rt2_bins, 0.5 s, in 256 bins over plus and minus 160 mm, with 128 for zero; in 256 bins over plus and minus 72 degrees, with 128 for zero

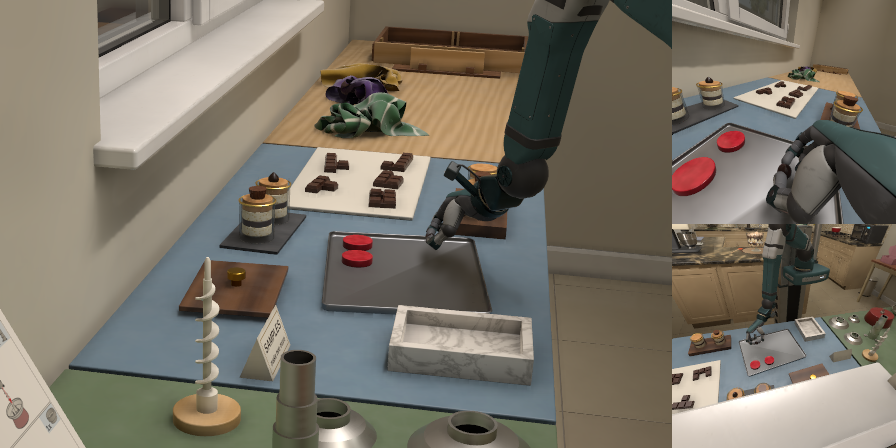R 387 -483 810, 56 -6 -83, -10 -99 0, 5, tips 18 32 106, 18 61 108, 6 45 66. Camera 643 1232 1439, -6 -94 -33, -100 5 4

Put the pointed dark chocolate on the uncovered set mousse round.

0 105 59 190 128 128 117 249 128 128 128 128 128 128 128 128 128
